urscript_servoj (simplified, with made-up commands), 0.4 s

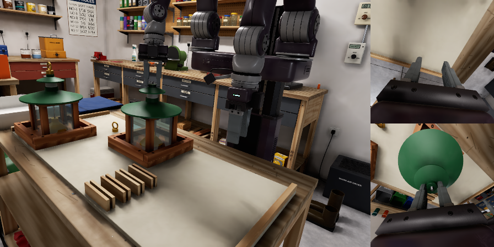R joints -3 3 48 104 25 18 -65, 396 -142 1051, 15 14 -98, -70 71 0, 29. L joints 2 36 23 106 1 15 97, 412 201 972, 0 0 -100, -99 -16 0, 52. Torso joints 845. Base. Camera 936 459 1175, -73 -61 -31, -65 76 7
right: servoj([-0.0533, 0.0549, 0.8303, 1.8114, 0.4370, 0.3147, -1.1315])
right: rq_move(177)
left: servoj([0.0370, 0.6252, 0.4076, 1.8470, 0.0093, 0.2591, 1.6846])
left: rq_move(114)
set_torso([0.845])
set_base([0.000, 0.000, 0.0000])

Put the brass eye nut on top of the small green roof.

right: servoj([-0.0514, 0.0500, 0.8205, 1.8180, 0.4258, 0.3228, -1.1215])
right: rq_move(148)
set_base([0.000, 0.000, 0.0003])
